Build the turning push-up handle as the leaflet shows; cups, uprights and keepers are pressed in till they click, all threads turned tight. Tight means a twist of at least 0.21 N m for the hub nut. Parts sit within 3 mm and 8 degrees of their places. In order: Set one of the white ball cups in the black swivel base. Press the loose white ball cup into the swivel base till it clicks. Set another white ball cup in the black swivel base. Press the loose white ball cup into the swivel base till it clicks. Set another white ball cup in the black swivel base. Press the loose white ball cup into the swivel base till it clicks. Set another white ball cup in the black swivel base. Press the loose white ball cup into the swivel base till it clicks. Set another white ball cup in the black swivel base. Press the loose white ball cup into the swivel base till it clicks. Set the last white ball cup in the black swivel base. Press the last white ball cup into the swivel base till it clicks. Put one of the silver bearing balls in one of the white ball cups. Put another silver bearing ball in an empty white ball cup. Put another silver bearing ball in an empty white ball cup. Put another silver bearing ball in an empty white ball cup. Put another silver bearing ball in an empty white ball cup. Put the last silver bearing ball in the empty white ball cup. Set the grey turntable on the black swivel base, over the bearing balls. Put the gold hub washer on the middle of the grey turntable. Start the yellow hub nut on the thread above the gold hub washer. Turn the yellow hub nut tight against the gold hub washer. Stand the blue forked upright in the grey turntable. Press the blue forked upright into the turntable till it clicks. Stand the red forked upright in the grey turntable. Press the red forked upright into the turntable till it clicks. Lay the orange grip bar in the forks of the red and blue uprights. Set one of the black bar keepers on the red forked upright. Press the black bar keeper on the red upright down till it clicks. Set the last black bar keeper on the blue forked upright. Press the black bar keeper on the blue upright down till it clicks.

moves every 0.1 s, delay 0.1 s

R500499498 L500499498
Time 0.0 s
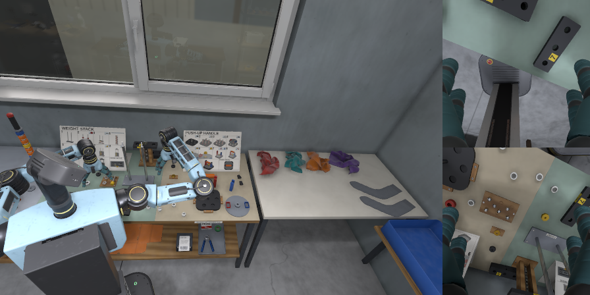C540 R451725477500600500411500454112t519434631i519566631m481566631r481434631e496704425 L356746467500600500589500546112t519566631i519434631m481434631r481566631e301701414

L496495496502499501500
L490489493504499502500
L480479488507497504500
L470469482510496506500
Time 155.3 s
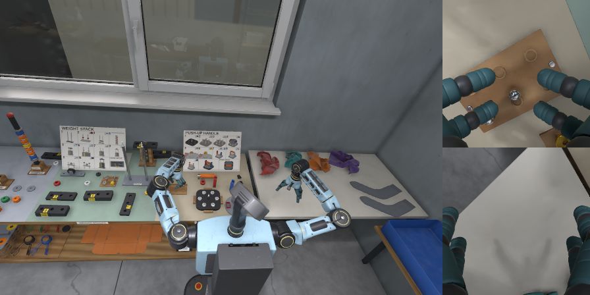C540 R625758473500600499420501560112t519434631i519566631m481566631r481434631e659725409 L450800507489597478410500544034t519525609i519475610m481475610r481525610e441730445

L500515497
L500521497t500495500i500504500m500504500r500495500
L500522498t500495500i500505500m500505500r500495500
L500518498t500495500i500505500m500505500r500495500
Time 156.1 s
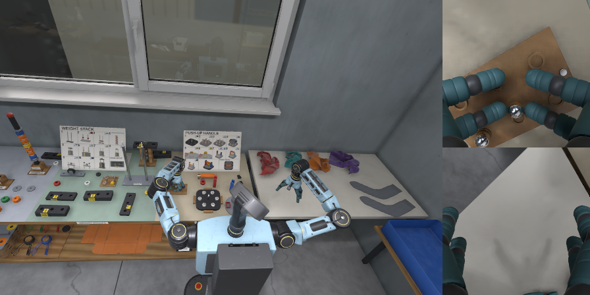C540 R625758473500600499420501560112t519434631i519566631m481566631r481434631e659725409 L450809507489597478410500544014t519514609i519484609m481484609r481516609e442734446

Lt500495500i500505500m500499500r500501500
Lt500495500i500505500m500499500r500501500
Lt500495500i500505500
Lt500496500i500505499
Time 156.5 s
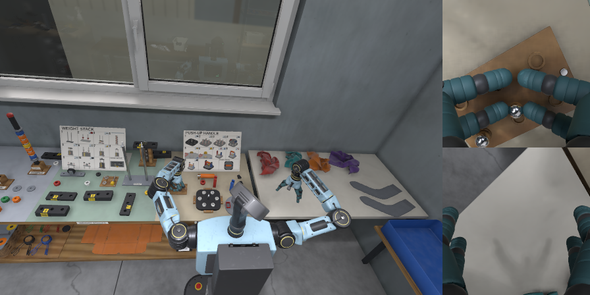C540 R625758473500600499420500560112t519434631i519566631m481566631r481434631e659725409 L450809507489597479410500544001t519507609i519490609m481485609r481514609e442734446

Lt500501500i500501499
L500498499t500500499i500502498m500502499r500498499
L500494499
L500489499t500497498i500504497m500505498r500495498
L499485498t500498499i500503498m500504498r500496498
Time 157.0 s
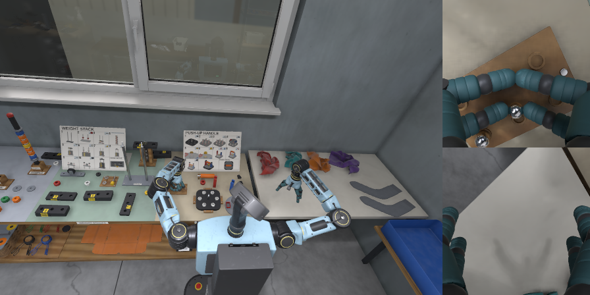C540 R624758473500600499420501560112t519434631i519566631m481566631r481434631e659725409 L450808507489597478410500544000t519506609i519492609m481485609r481514609e441734446

L499488498t500499500i500501499m500502499r500498499
hold
hold
L500498499
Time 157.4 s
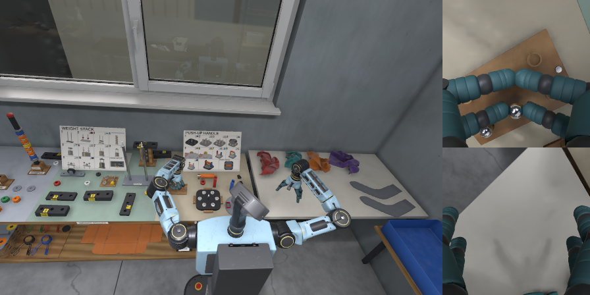C540 R625758473500600499420501560112t519434631i519566631m481566631r481434631e659725409 L450805507489597478410500544000t519506609i519492608m481485609r481514609e441732446

hold
hold
hold
hold
L507497495500499500500
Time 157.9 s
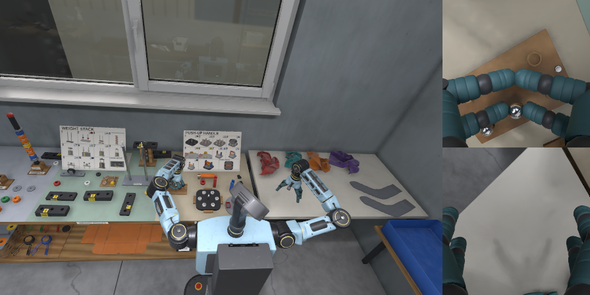C540 R625758473500600499420501560112t519434631i519566631m481566631r481434631e659725409 L450804507489597478410500544000t519506609i519492608m481485609r481514609e441732446

L516495491500498500500
L529491484500497500500
L540487479500496500500
L551484474500494499500e499481496
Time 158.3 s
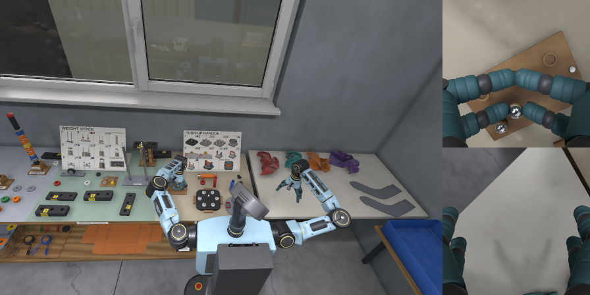C540 R624758473500600499420501560112t519434631i519566631m481566631r481434631e659725409 L458802503489597478409500542000t519506609i519492608m481485609r481514609e439729444

L558482470500493499500e501481497
L563480467500492499500
L565479466499492499500
L566479466499492499500
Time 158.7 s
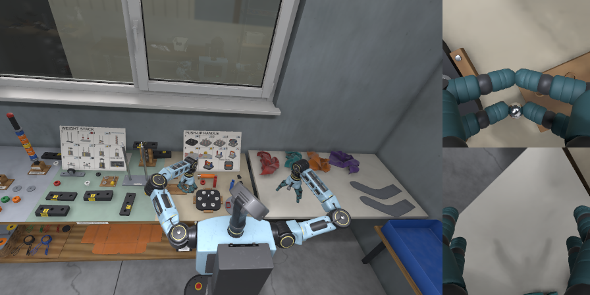C540 R625758473500600499420501560112t519434631i519566631m481566631r481434631e659725409 L476797493491597478406499535000t519506609i519492608m481485609r481514609e440723443

L566480465499492499500
L567479465499492499500
L566481465499492500500
L565488466499492500500
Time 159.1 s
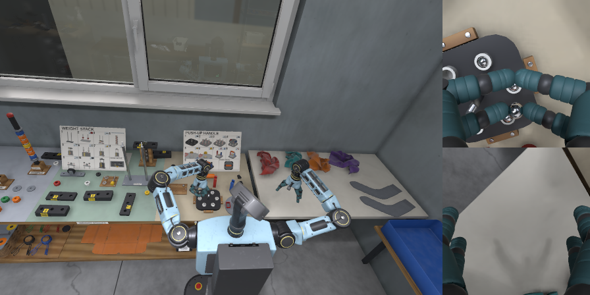C540 R625758473500600499420501560112t519434631i519566631m481566631r481434631e659725409 L497790482493597477404500527000t519506609i519492608m481485609r481514609e445719445

L560499468499493499500
L546515476500495499500
L529528484
L514531492500498499500
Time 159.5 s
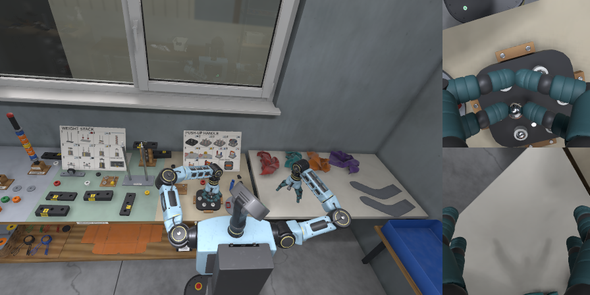C540 R625758473500600499420500560112t519434631i519566631m481566631r481434631e659725409 L513793474494597477402499521000t519506609i519492608m481485609r481514609e453719448

L506527496
L502517498
hold
hold
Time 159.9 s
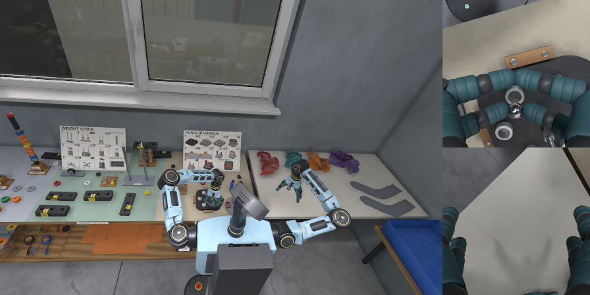C540 R625758473500600499420501560112t519434631i519566631m481566631r481434631e659725409 L514800473495597476402500520000t519506609i519492608m481485609r481514609e454722450

hold
hold
L499505498
L499510498
L499512498
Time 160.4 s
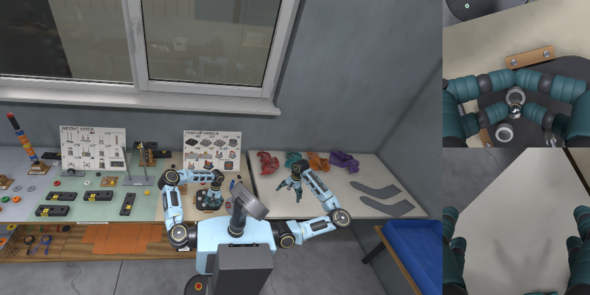C540 R625758473500600499420500560112t519434631i519566631m481566631r481434631e659725409 L515800473495597476402500520000t519506609i519492608m481485609r481514609e454722450

L499510499
L499507499
L499505499
hold
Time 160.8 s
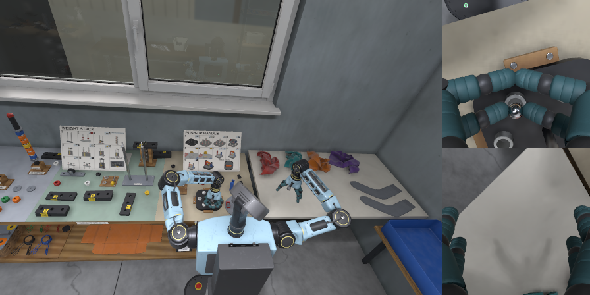C540 R625758473500600499420501560112t519434631i519566631m481566631r481434631e659725409 L514804473495597476402500520000t519506609i519492608m481485609r481514609e454724450

hold
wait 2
Lt500501499i500500499m500501499r500499499
Lt500509501i500493501m500496500r500504500
Lt500516501i500485501m500491501r500509501
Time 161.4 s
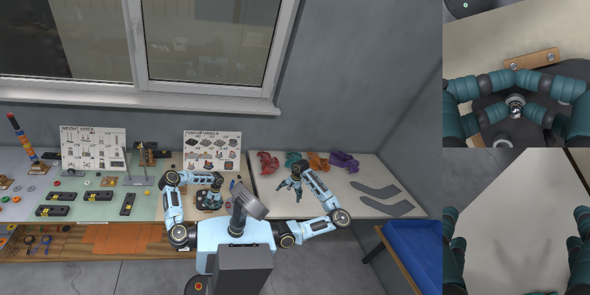C540 R625758473500600499420500560112t519434631i519566631m481566631r481434631e659725409 L514805473495597476402500520000t519506609i519492608m481485609r481514609e454724450

Lt500517501i500484501m500490501r500511501
Lr500508501
hold
hold
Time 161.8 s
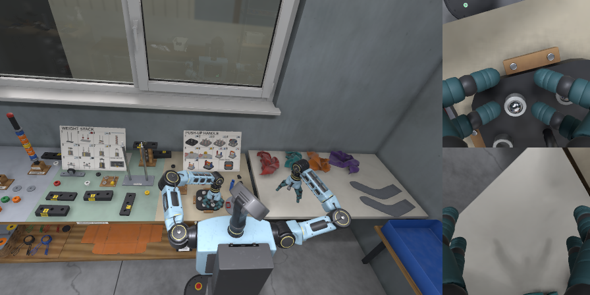C540 R625758473500600499420500560112t519434631i519566631m481566631r481434631e659725409 L514805473495597476402500520030t519524610i519477610m481476609r481524610e454724450

hold
L499498499
hold
L499494499
L499488499
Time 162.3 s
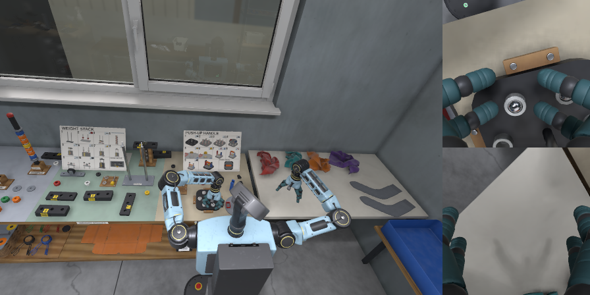C540 R625758473500600499420500560112t519434631i519566631m481566631r481434631e659725409 L514804473495597476402500520034t519525610i519475610m481475610r481525610e454724450

L499480500
L499471500e499483495
L492465506502501499500e495482493
L481462516505503499500
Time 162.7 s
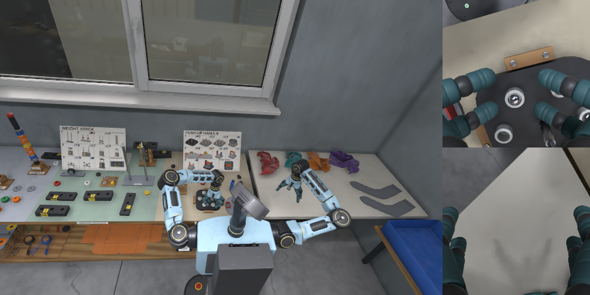C540 R625758473500600499420501560112t519434631i519566631m481566631r481434631e659725409 L514798473495597477402500520034t519525610i519475610m481475610r481525610e453720449

L468470528509505498500
L457484540512507497500
L449499546514508497500
L445509550515508497500
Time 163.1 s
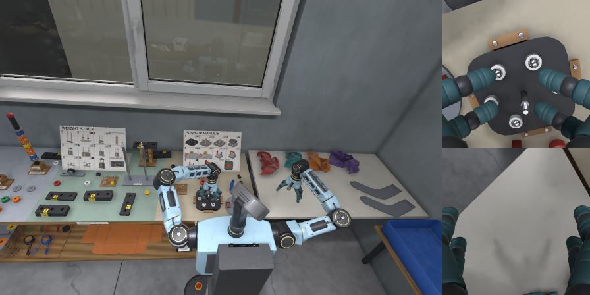C540 R625758473500600499420500560112t519434631i519566631m481566631r481434631e659725409 L505789483497599486403501525034t519525610i519475610m481475610r481525610e446717445

L444514551516508496500
L443516551516508496500
L443517551516509496500
L443517551516509495500
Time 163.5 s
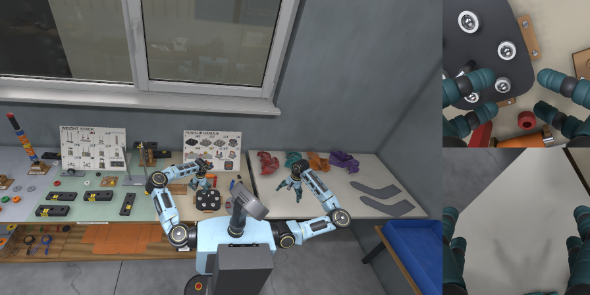C540 R625758473500600499420500560112t519434631i519566631m481566631r481434631e659725409 L491793498501600500405501533034t519525610i519475610m481475610r481525610e440721442

L447516547515508495500
L453514541514507496500
L462511533511505497500
L472508524508504498500
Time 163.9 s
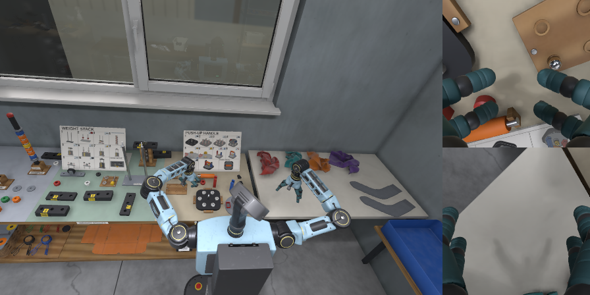C540 R624758473500600499420500560112t519434631i519566631m481566631r481434631e659725409 L473798515509598516409501542034t519525610i519475610m481475610r481525610e433728440

L482505516506502498500
L490503509
hold
hold
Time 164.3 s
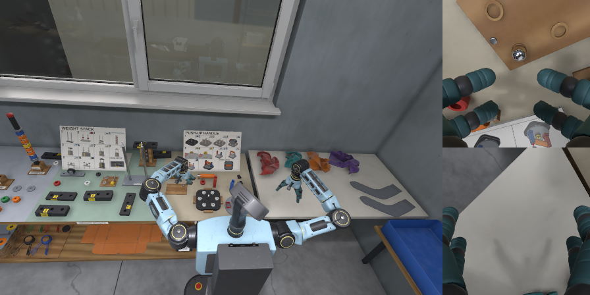C540 R624758473500600499420500560112t519434631i519566631m481566631r481434631e659725409 L467800521511597521410501544034t519525610i519475610m481475610r481525610e433730440

L499500499
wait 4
L501499499
hold
hold
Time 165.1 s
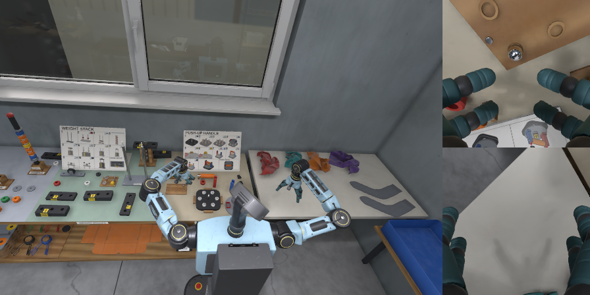C540 R625758473500600499420501560112t519434631i519566631m481566631r481434631e659725409 L467800521511597522410500544034t519525610i519475610m481475610r481525610e433730440

hold
hold
L500508499t500496499i500504499m500505499r500496499
L500516499
L500521499t500495500i500505500m500505500r500496500
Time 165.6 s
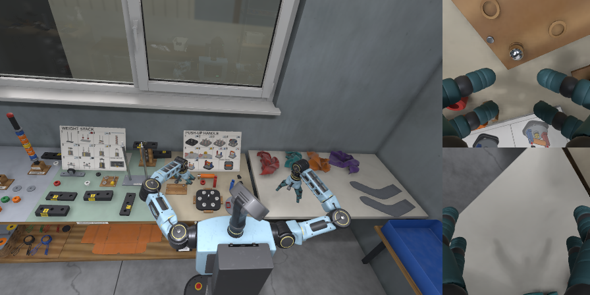C540 R625758473500600499420501560112t519434631i519566631m481566631r481434631e659725409 L468801521511597522410500544030t519523609i519476609m481477609r481524609e433731440

L500521499t500495500i500505500m500505500r500495500
L500518498t500495500i500505500m500505500r500495500
L500513499t500495500i500505500m500505500r500495500
Lt500495500i500505500m500505500r500495500
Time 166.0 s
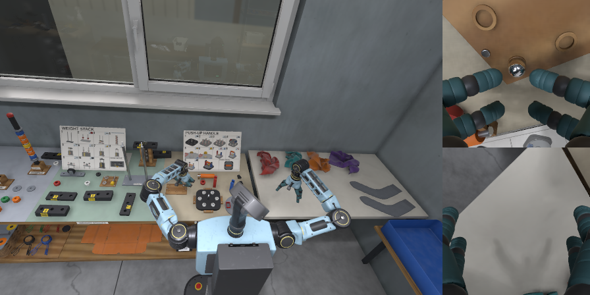C540 R625758473500600499420501560112t519434631i519566631m481566631r481434631e659725409 L468808521511597522410500544019t519517609i519482609m481483609r481518609e434733441

Lt500495500i500505500m500505500r500495500
Lt500501500i500505500m500505500r500495500
Li500499500m500505500r500495500
Lt500501500i500499500m500505500r500495500
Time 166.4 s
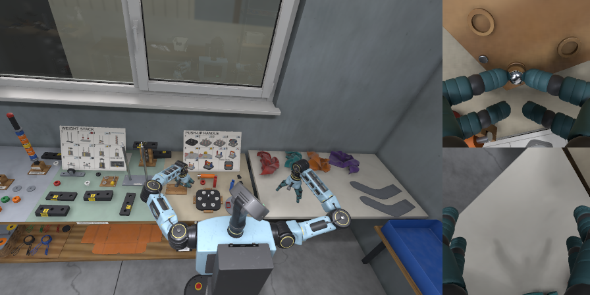C540 R625758473500600499420500560112t519434631i519566631m481566631r481434631e659725409 L468808521511597522410500544012t519514609i519486609m481488609r481513609e434734441

L499501499m500505500r500495500
Lm500505500r500495500
Li500501500m500500499r500499500
L499498499t500498499i500503499m500501498r500498498
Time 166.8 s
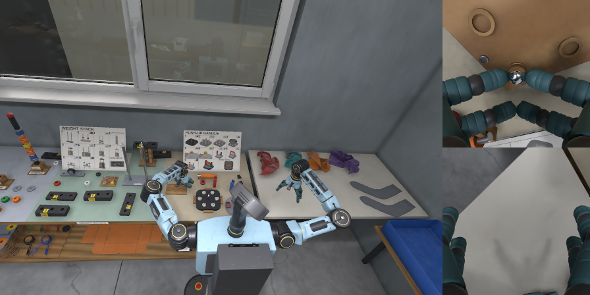C540 R625758473500600499420501560112t519434631i519566631m481566631r481434631e659725409 L468809521511597522410500544013t519515609i519485609m481493609r481508609e434734441

L499495499t500497498i500506497m500504496r500496496
L499489499t500496497i500506496m500505496r500495495e501493501
L500485499
L500487498t500496498i500506497m500505497
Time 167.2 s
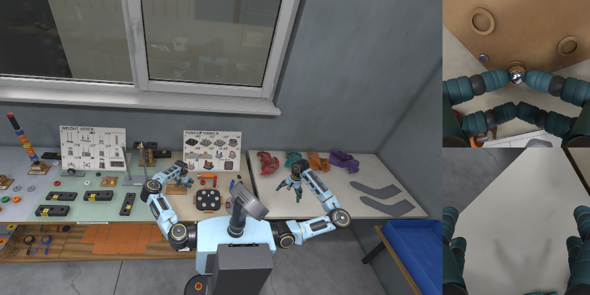C540 R624758473500600499420501560112t519434631i519566631m481566631r481434631e659725409 L467807521511597522410500544011t519514608i519487608m481494607r481506608e433732441

hold
hold
hold
hold
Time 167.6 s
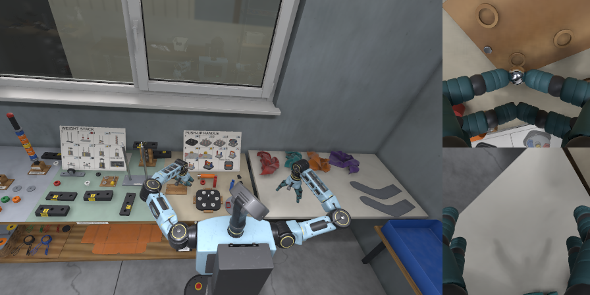C540 R625758473500600499420501560112t519434631i519566631m481566631r481434631e659725409 L468805521511597522410500544011t519514608i519487609m481495607r481506607e433731440

L501490499
L505481497500501500500
L517474492500503500500
L531473486500504500500
L547478479500506500500
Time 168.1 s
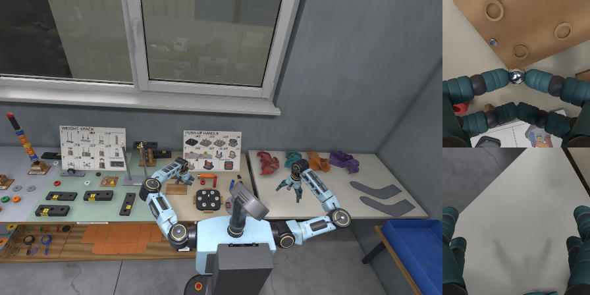C540 R624758473500600499420501560112t519434631i519566631m481566631r481434631e659725409 L469800520511597522411500545011t519514608i519487609m481495607r481506607e433729440

L560484474500508500500
L567489471500509500500
L571492469500510500500
L572493469500510500500e524489514
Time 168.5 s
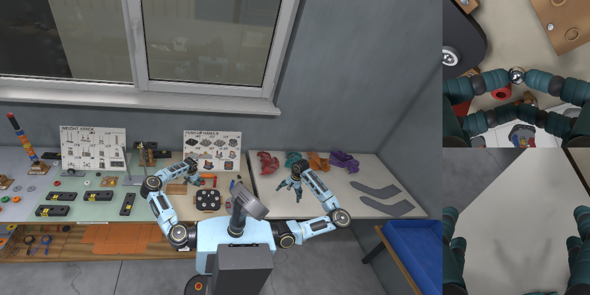C540 R625758473500600499420501560112t519434631i519566631m481566631r481434631e659725409 L489794512513597521415500553011t519514608i519487609m481495607r481506607e436724441

L571494468499510500500e528488515
L571495469499509499500
L568498470499509499500
L558507474500508499500
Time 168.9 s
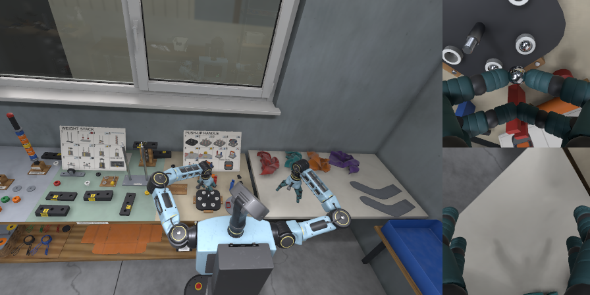C540 R625758473500600499420501560112t519434631i519566631m481566631r481434631e659725409 L511792502514597519421499561011t519514608i519487609m481495607r481506607e446721446

L544516480500506499500
L527521487
L513520493
L505514496
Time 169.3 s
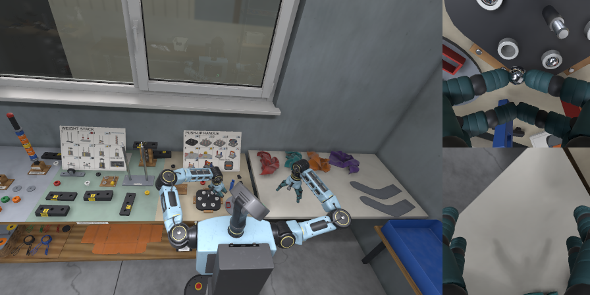C540 R625758473500600499420501560112t519434631i519566631m481566631r481434631e659725409 L524796496516597518425500566011t519514608i519487609m481495607r481506607e452722449

hold
hold
hold
hold
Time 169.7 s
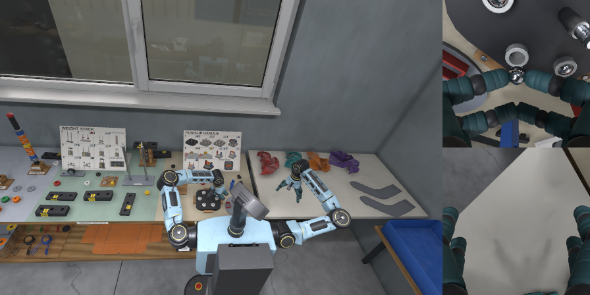C540 R625758473500600499420500560112t519434631i519566631m481566631r481434631e659725409 L526800495516597518425500566011t519514608i519487609m481495607r481506607e453723450

hold
Lt500497499i500506496
L498500499
hold
hold
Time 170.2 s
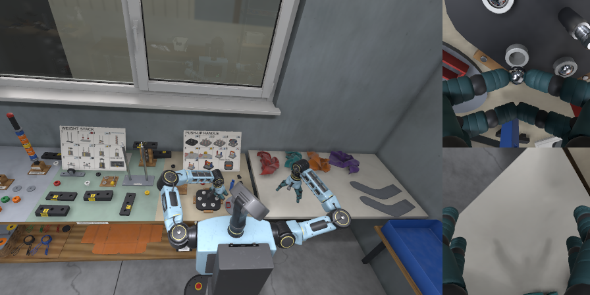C540 R625758473500600499420500560112t519434631i519566631m481566631r481434631e659725409 L526800495516597518425500566011t519514609i519487609m481495607r481506607e453723449

hold
L499499500
hold
hold
hold
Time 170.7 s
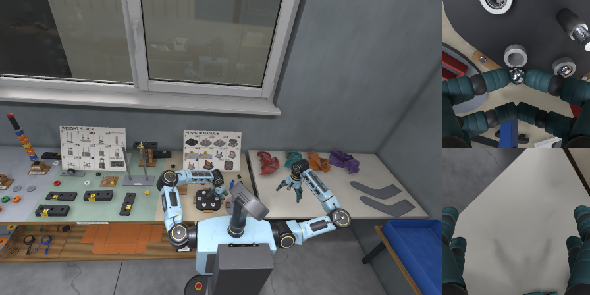C540 R625758473500600499420500560112t519434631i519566631m481566631r481434631e659725409 L525800495516597518425500566011t519514609i519487609m481495607r481506607e453723449

L500505499
L502510499
L502512500
L501511500
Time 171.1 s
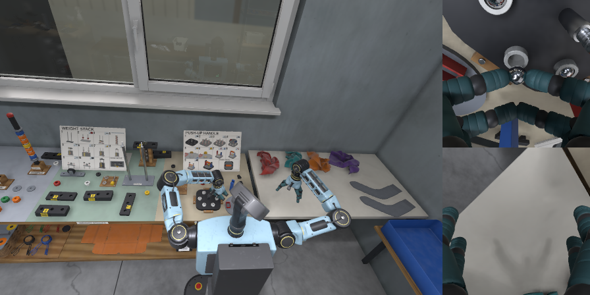C540 R625758473500600499420500560112t519434631i519566631m481566631r481434631e659725409 L526802496516597518425500566011t519514609i519487609m481495607r481506607e453724450

L500507499
L499504499
L499502499
hold
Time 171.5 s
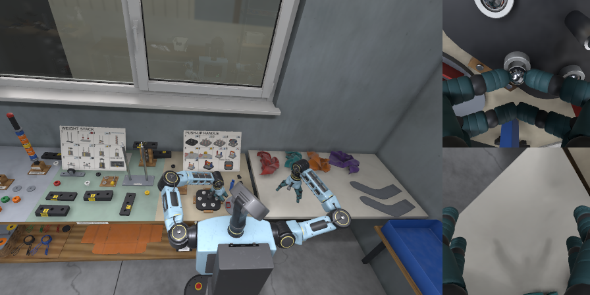C540 R625758473500600499420501560112t519434631i519566631m481566631r481434631e659725409 L526804496516597518425500566011t519514609i519487609m481495607r481506607e454725450

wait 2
Li500505497m500503498r500497498
Lt500499499i500502499m500501499r500499499
Lt500501500i500499500m500499500r500501500
Lt500503500i500497500m500497500r500503500
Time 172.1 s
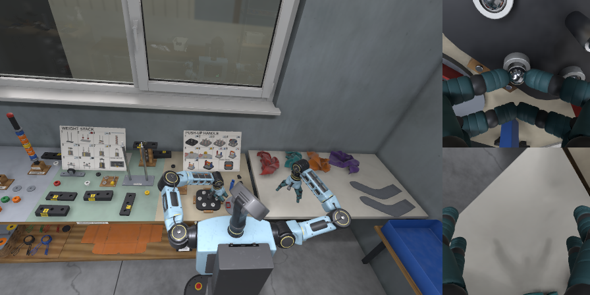C540 R625758473500600499420500560112t519434631i519566631m481566631r481434631e659725409 L526804496516597518425500566012t519515609i519487609m481494607r481507608e454726450

Lt500505500i500495500m500495500r500505500
Lt500509500i500491500m500487501r500512501
L499499499t500504500i500495500m500488501r500511501
Lm500491501
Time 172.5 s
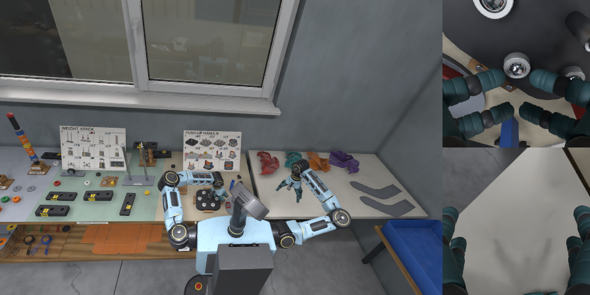C540 R625758473500600499420500560112t519434631i519566631m481566631r481434631e659725409 L526804496516597518425500566026t519522609i519480609m481486608r481515608e454726450

Lr500504500
L500498499t500499500
L500496499r500501500
L500491499m500499500
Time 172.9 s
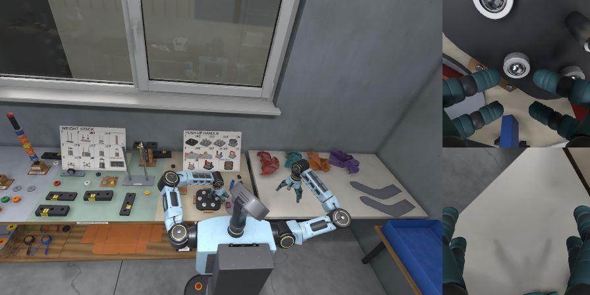C540 R625758473500600499420500560112t519434631i519566631m481566631r481434631e659725409 L526804496516597518425500566026t519521609i519479609m481480609r481521609e454725450

L501486498
L511483494
L522483490
L526485488
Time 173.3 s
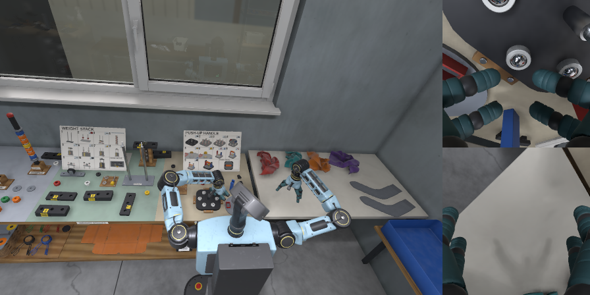C540 R625758473500600499420501560112t519434631i519566631m481566631r481434631e659725409 L527801495516597518425500566026t519521609i519479609m481479609r481521609e454724450

L524488489
L515493492
hold
hold
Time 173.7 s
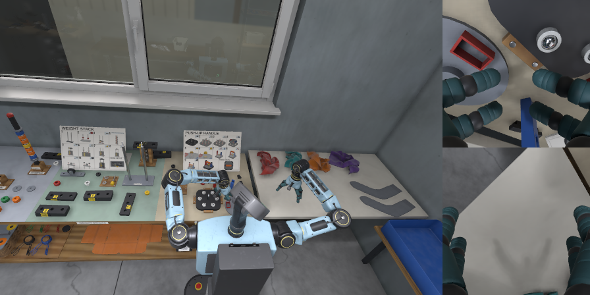C540 R625758473500600499420500560112t519434631i519566631m481566631r481434631e659725409 L535797492516597518425500566026t519521609i519479609m481479609r481521609e459722451

hold
L500499499
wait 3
Lt500502503i500498503m500498503r500502503
Lt500511513i500489513m500489513r500511513
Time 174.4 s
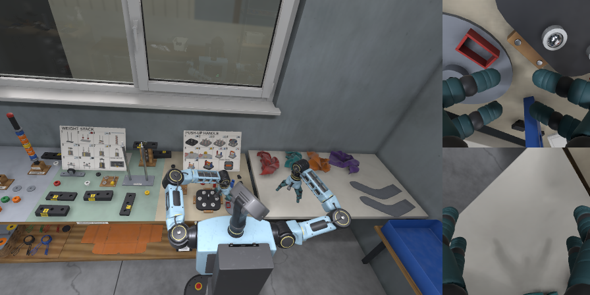C540 R625758473500600499420500560112t519434631i519566631m481566631r481434631e659725409 L535797492516597518425500566027t519522610i519479610m481478609r481521609e459722451

Lt500525520i500473521m500473521r500528521
Lt500538517i500463518m500463518r500538518
Lt500532509i500467510m500468510r500533510
Li500479502m500479502r500521502
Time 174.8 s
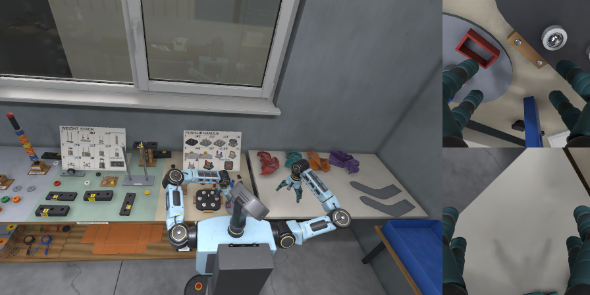C540 R625758473500600499420500560112t519434631i519566631m481566631r481434631e659725409 L535797492516597518425500566100t519560632i519444632m481444631r481557631e459722451

hold
hold
hold
L502494497499497501500t500489499i500512500m500513500r500488500
L507489495497493503500m500513500
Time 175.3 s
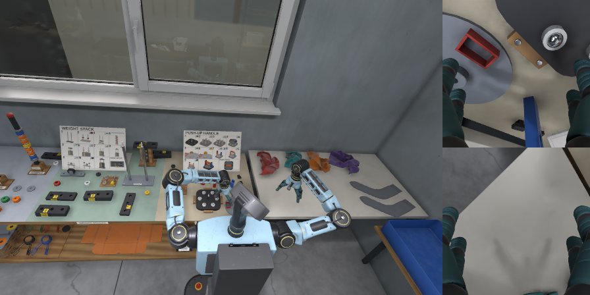C540 R625758473500600499420500560112t519434631i519566631m481566631r481434631e659725409 L535797492516597518425500566112t519565632i519435631m481435631r481566631e459722451

L514488491493486505500t500490499i500511500m500511500r500489500
L521491487489479507500t500489500i500510500m500511500r500489500e539493505
L528495484485472508500t500488500i500511500m500511500r500489500
L533498482482467509500t500488500i500511500m500511500r500489500
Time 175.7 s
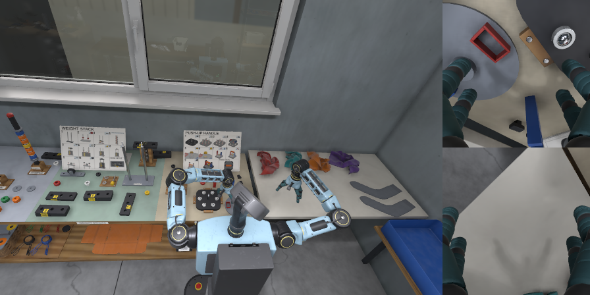C540 R625758473500600499420501560112t519434631i519566631m481566631r481434631e659725409 L540794489508599512415501553083t519549631i519450632m481450631r481550631e469720452

L535500480479465507500t500495500i500510500m500510500r500490500
L535501479479465505500t500495500i500504500m500504500r500496500
L531502481480468503500i500504500m500504500r500496500
L527501484483472502500t500496500i500505500m500506500r500495500
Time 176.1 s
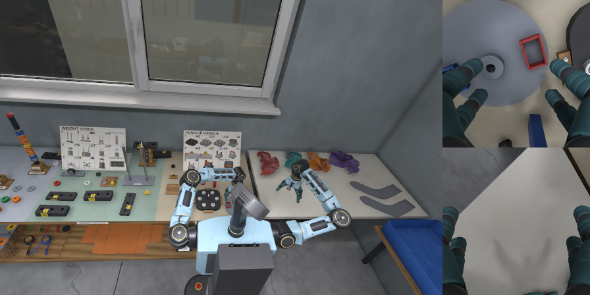C540 R625758473500600499420501560112t519434631i519566631m481566631r481434631e659725409 L550794483499600491402501518064t519540631i519459632m481460631r481541631e485724453

L520501487487479501500t500488499i500518498m500519498r500481498
L514500490491485500500t500496499i500505499m500505499r500495499
L507500494495491499500t500503500i500496500m500495500r500504500
hold
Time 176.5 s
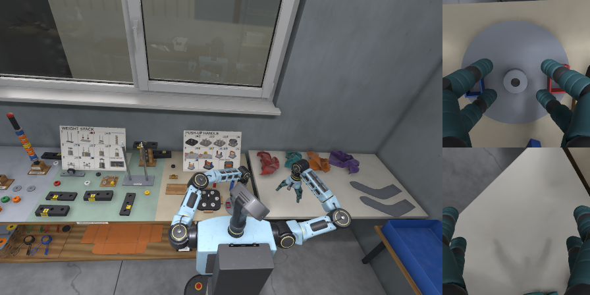C540 R625758473500600499420501560112t519434631i519566631m481566631r481434631e659725409 L557794478501597477400500495047t519532630i519469631m481470631r481531631e491727452

hold
Li500498500r500502500
hold
hold
L498506499t500495500i500505500m500505500r500495500
